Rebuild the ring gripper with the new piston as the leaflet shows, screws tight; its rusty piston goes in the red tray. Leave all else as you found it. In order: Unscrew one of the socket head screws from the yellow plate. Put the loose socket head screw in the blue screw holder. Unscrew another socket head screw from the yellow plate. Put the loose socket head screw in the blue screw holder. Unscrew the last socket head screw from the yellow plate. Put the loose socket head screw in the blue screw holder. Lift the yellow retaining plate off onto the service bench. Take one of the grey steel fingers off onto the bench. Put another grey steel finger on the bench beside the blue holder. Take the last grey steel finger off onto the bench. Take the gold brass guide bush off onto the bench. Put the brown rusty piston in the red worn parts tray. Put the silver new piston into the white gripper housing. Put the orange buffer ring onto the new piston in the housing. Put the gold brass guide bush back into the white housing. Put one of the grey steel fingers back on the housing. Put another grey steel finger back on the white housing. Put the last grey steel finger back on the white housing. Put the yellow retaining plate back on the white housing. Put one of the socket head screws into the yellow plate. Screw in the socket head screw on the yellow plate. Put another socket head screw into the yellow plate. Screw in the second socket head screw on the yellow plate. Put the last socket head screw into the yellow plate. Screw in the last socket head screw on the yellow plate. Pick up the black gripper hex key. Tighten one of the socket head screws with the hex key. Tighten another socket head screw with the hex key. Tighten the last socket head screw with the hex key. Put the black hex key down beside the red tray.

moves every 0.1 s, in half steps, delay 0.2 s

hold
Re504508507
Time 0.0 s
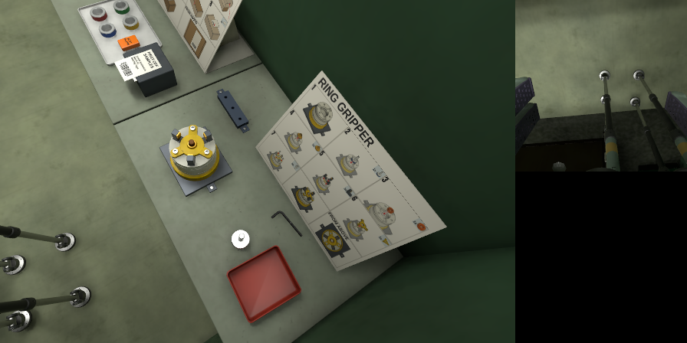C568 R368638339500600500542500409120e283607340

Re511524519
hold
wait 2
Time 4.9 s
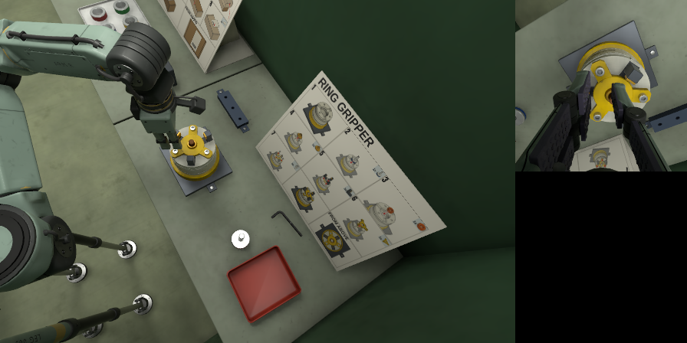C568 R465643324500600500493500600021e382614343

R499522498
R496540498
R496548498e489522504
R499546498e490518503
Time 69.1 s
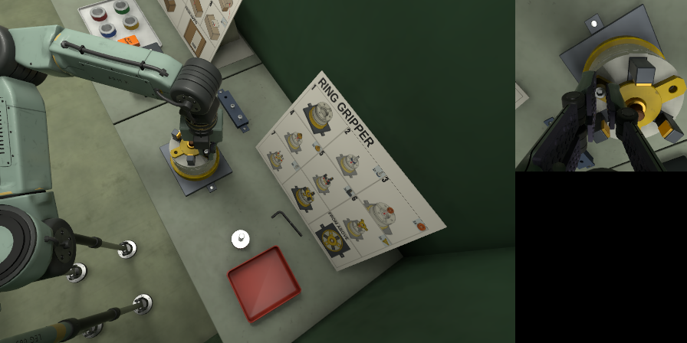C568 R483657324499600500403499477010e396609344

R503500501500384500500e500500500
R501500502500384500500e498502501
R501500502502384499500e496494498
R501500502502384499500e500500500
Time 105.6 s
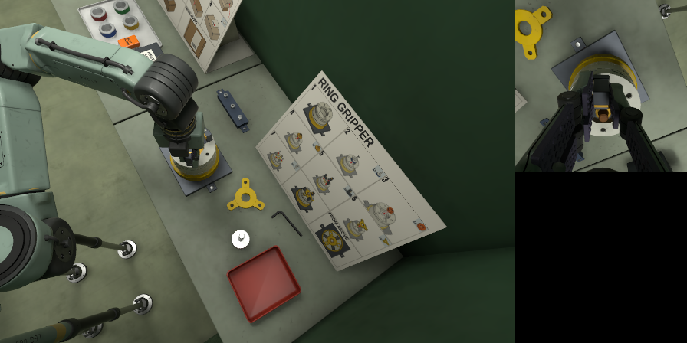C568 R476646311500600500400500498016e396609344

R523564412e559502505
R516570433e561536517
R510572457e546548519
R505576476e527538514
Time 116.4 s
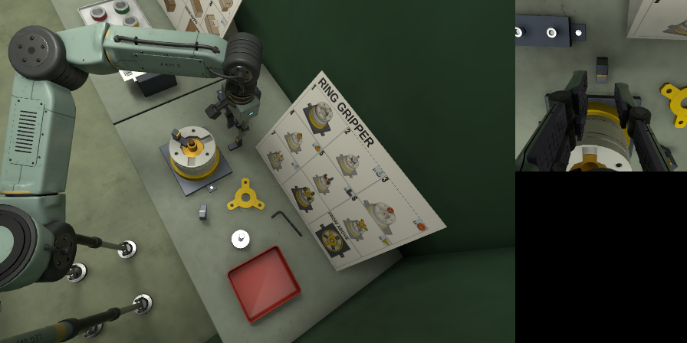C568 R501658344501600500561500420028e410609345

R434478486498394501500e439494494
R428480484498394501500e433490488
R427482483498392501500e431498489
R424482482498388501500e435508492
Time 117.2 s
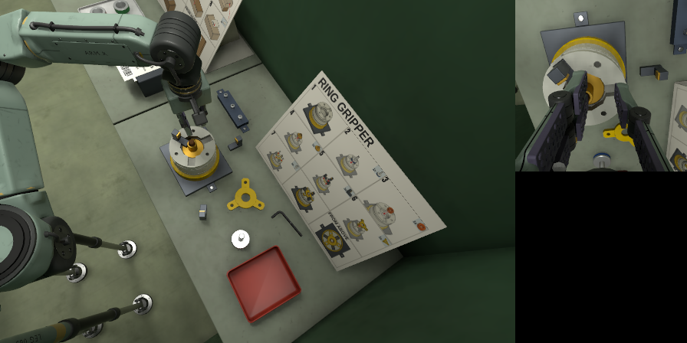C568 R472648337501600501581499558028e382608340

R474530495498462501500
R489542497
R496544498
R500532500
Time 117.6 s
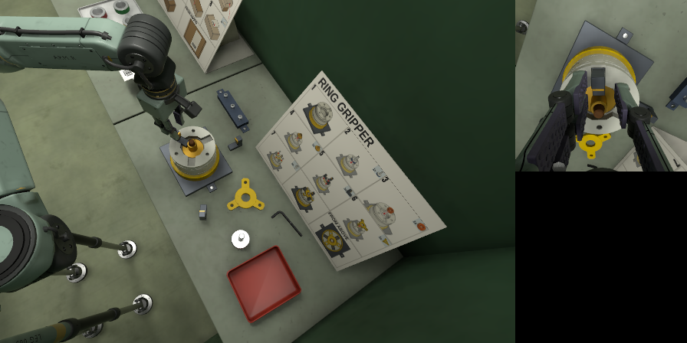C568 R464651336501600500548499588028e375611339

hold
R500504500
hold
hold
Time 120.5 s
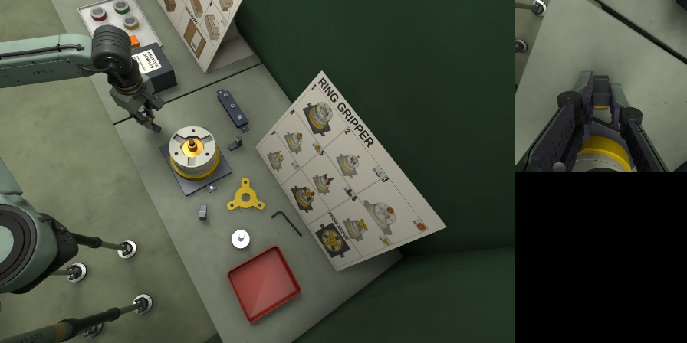C568 R440675353500600500548500587016e353626331

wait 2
R500500500
R500502500
R500506500
R500510500
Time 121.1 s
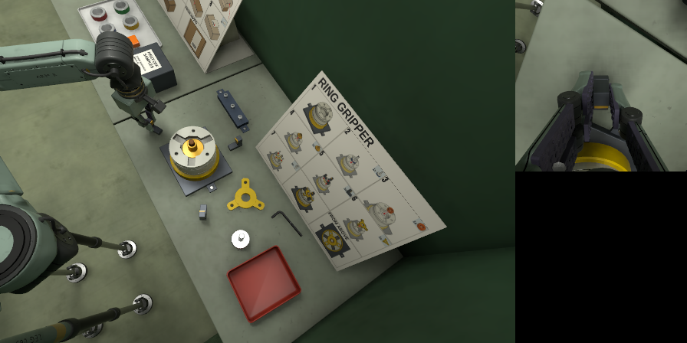C568 R440676353500600500548500587016e352626331

R500510500
R500510500
R500510500
R500510500
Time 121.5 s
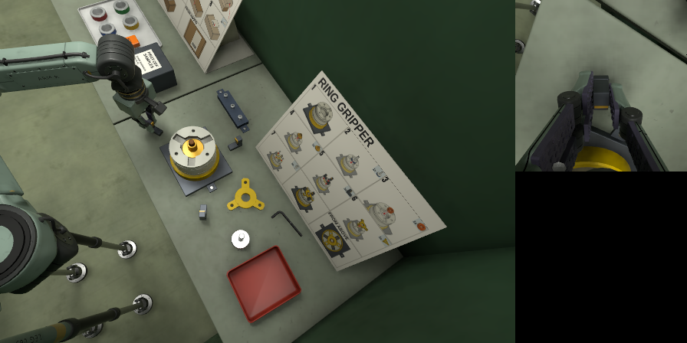C568 R440678353500600500548500587016e352627331

R500500500
hold
hold
hold
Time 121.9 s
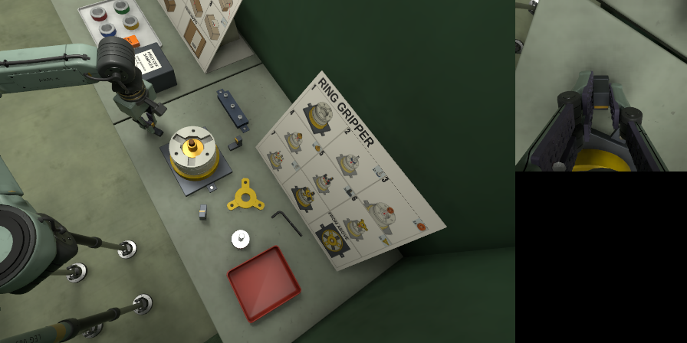C568 R440679353500600500548500587016e352628331

hold
hold
R500500500500500500518
hold
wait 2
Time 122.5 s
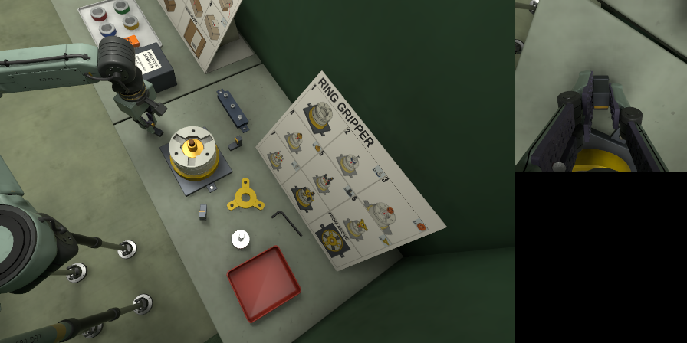C568 R440679353500600500548500587017e352628331

hold
hold
R500498500
R500478500
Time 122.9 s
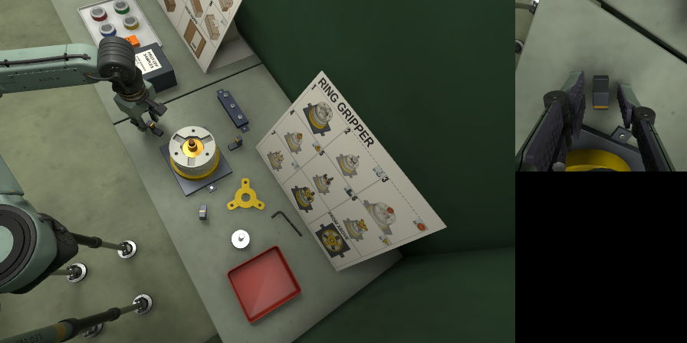C568 R440679353500600500548500587034e352628331

R502454499
R509436492500502500500
R521432485
R544440472500506500500e539458514
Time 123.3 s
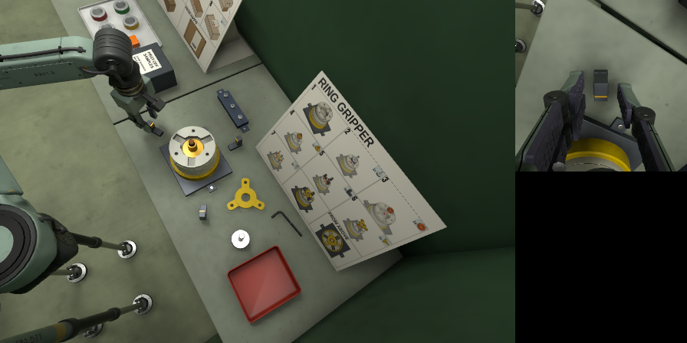C568 R440670353500600500549500587034e354624331

R564452455500512500500e555458523
R579458444500514500500e567460528
R582464442498514501500e577462529
R586466440498514501500
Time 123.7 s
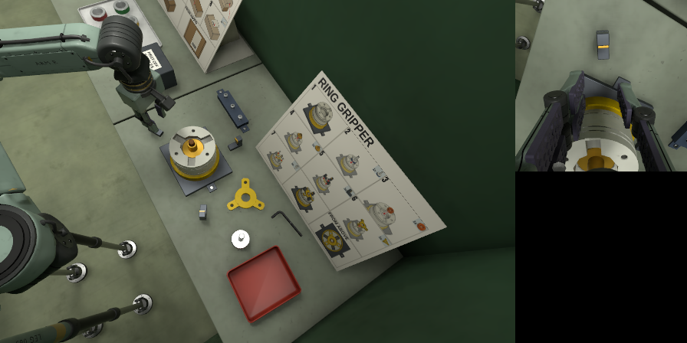C568 R453659344500600500555500584034e364615335

R581468445500514500500
R564476455499510498500
R550486466499508498500
R530508480
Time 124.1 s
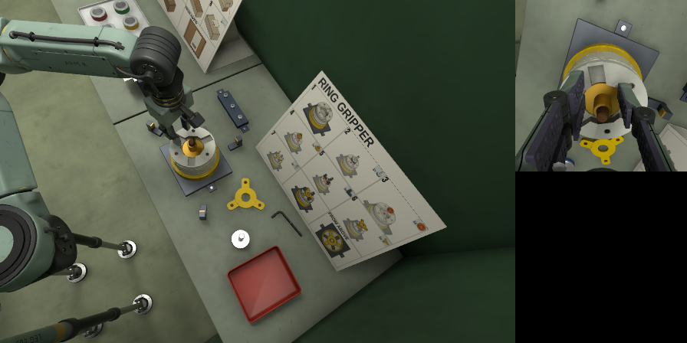C568 R470652332499600500563500578034e381608340

R513528490
R503536498
R500534500e495510503
R500524500
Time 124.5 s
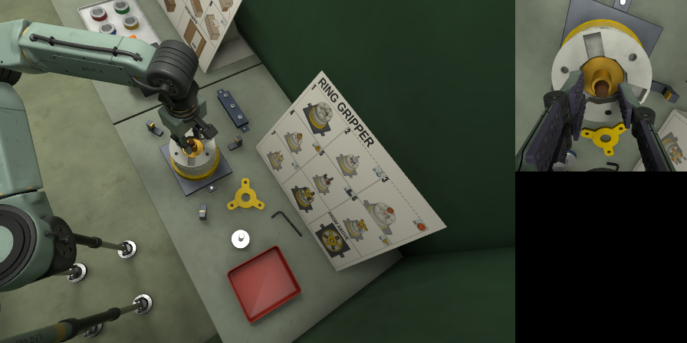C568 R474657330500600500564500577034e385609342

hold
hold
hold
R498500501500502500466
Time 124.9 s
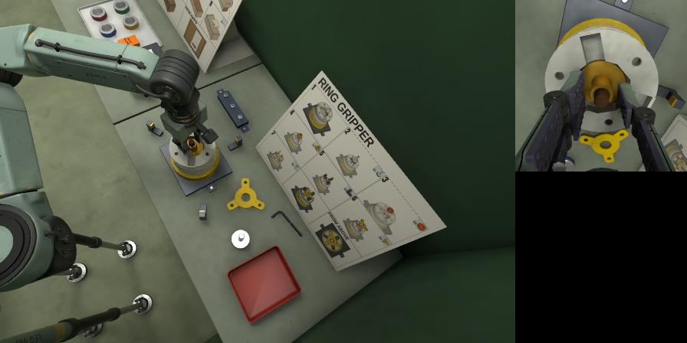C568 R474660329500600500564500577034e385610342

hold
R500500500
hold
hold
hold
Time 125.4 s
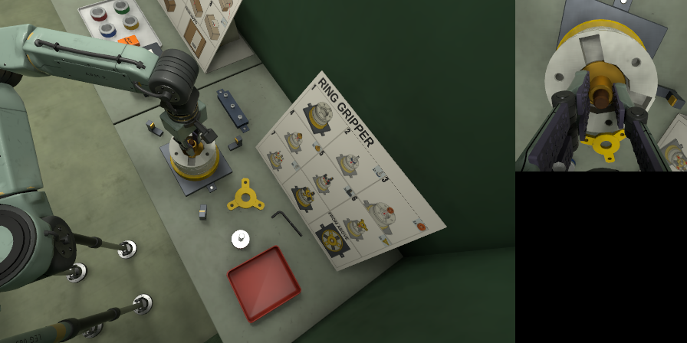C568 R474660330500600500565500576023e385610342

hold
hold
R500488500
R500464500
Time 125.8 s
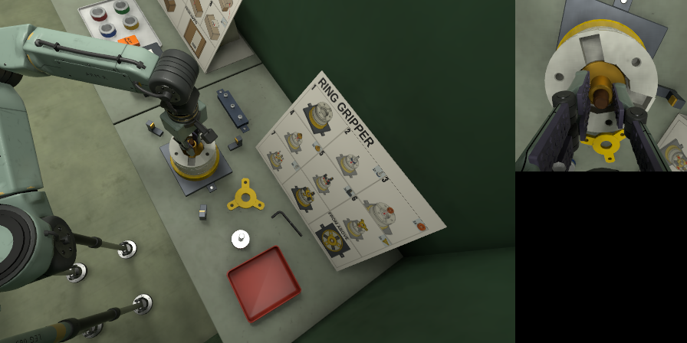C568 R474660330500600500565500576023e385610342

R500440500
R500422500e510482494
R500422507e513490499
R496438521e511500503
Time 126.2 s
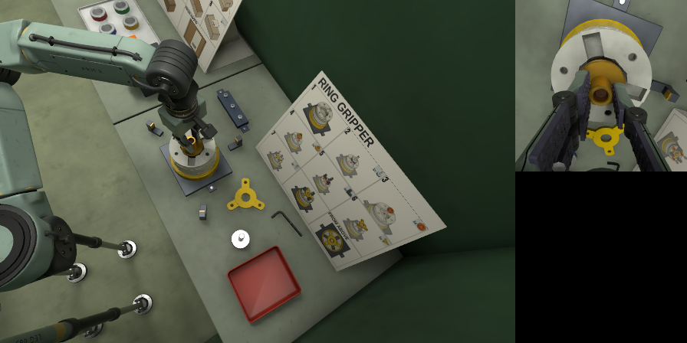C568 R474651330500600500565500576022e386607341

R493468539e499496498
R491502559e487502498
R486530575e481520504
R484550588e481538511
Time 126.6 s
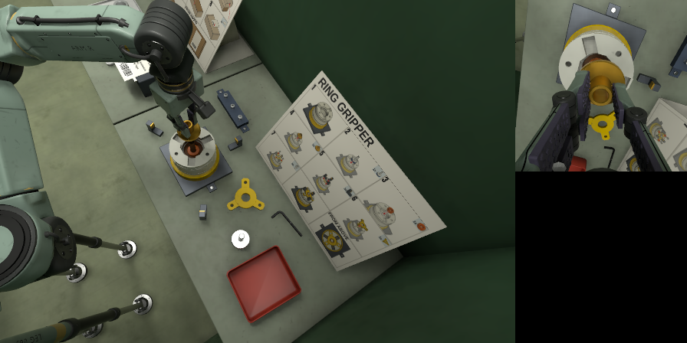C568 R473640336500600499565501576022e386607341

R484558595e482544513
R483564598e487542513
R483566586
R486570564
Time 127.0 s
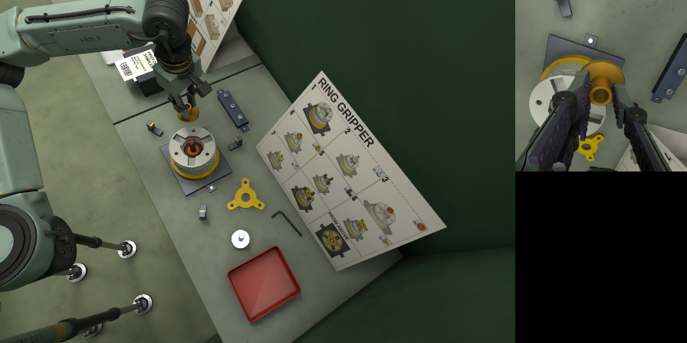C568 R469651355500600499565501576022e383615344

R492572542
R497574523e490536506
R500566507e490528503
R498552501
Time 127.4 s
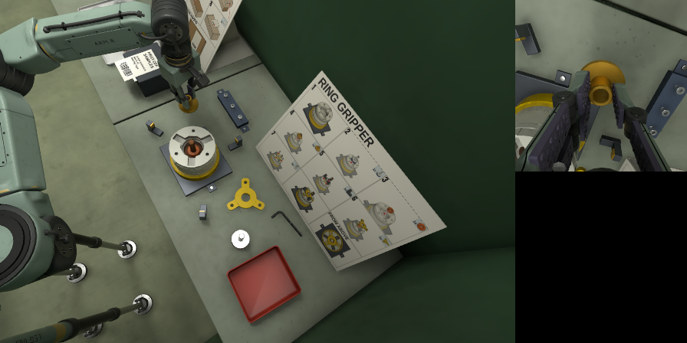C568 R467666367500600499565501576022e381624346

R500532500
R500514500
hold
hold
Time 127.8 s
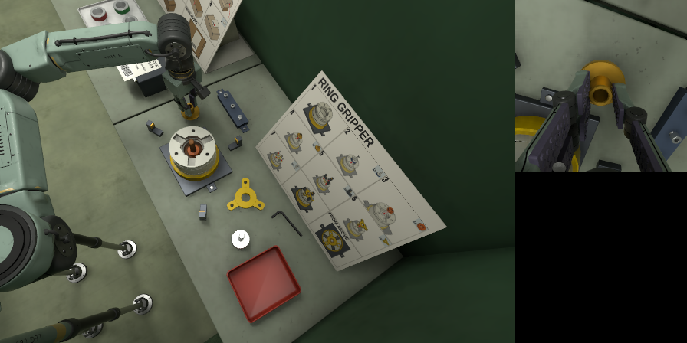C568 R467676368500600500565500576022e380628346

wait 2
R500502500
R500504500
R500508500
R500508500
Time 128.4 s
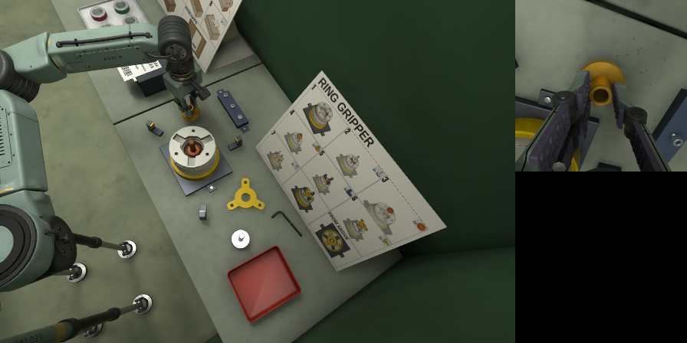C568 R467677368500600500565500576022e380628346

R500510500
R500510500
R500510500
R500506500
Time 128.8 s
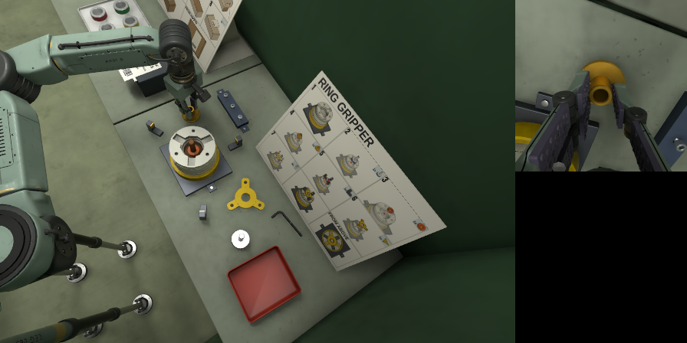C568 R467679368500600500565500576022e380630346

R500498500
hold
hold
hold
hold
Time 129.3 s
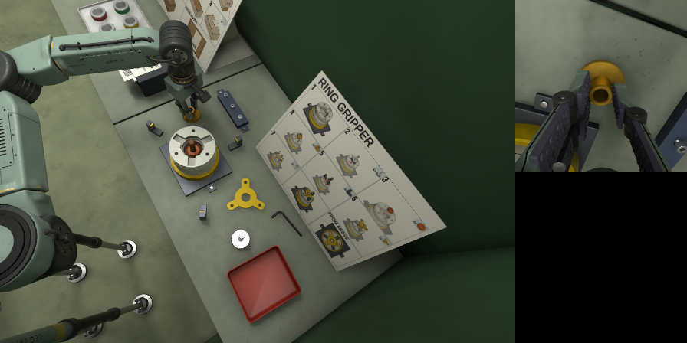C568 R467680368500600500565500576022e380630346

hold
R500500500500500500510
R500500500500500500507
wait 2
R500492500
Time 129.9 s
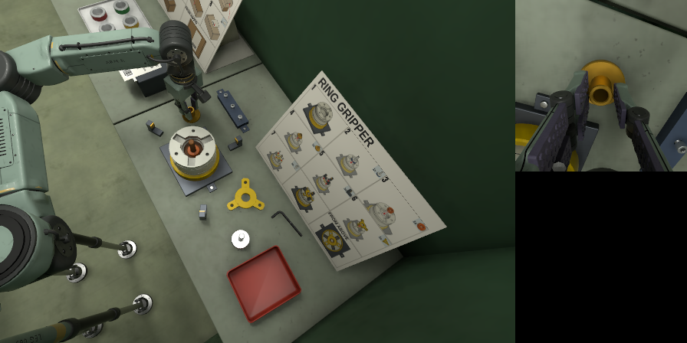C568 R467679368500600500565500576030e380630346

R500470500
R500446500
R500426496
R501418486e507456491
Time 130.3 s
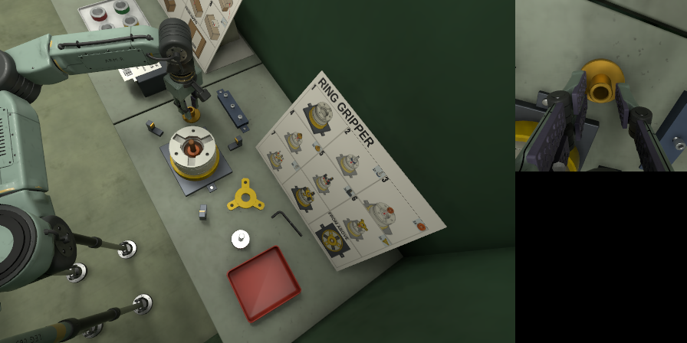C568 R467675368500600500565500576030e381627346

R507424464e506454490
R513434439e506458490
R517452414500502500500e507466491
R518464397500504500500
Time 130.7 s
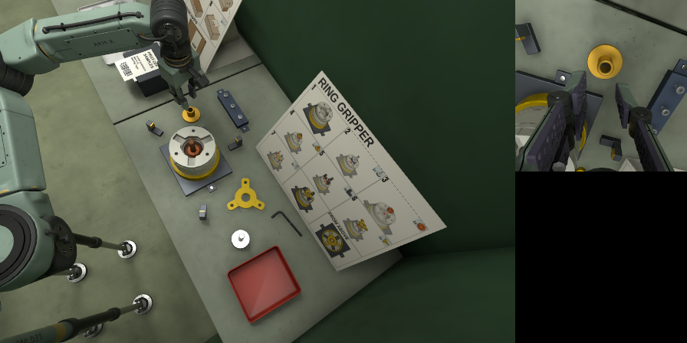C568 R468658362500600500565500576030e382618344

R518470392
R519476398498502501500
R515488419498502501500e517478497
R510506443e511488498
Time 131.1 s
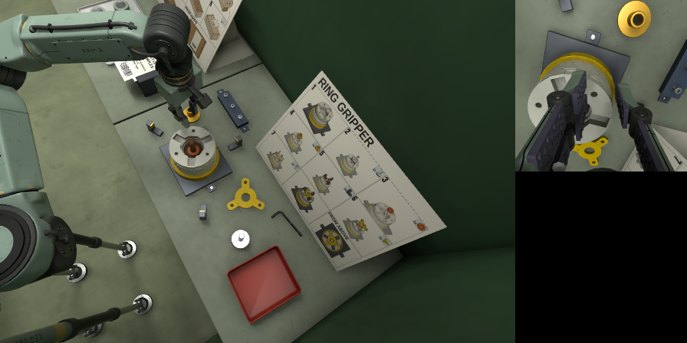C568 R472650340500600501566499575030e385612343

R506526466497502499500e504504502
R503542485
R501544497
R502534499
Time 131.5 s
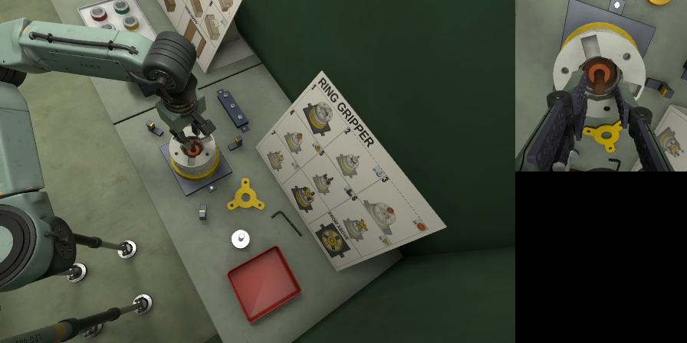C568 R473653330500600500567500574030e386612343

R500518500
hold
hold
hold
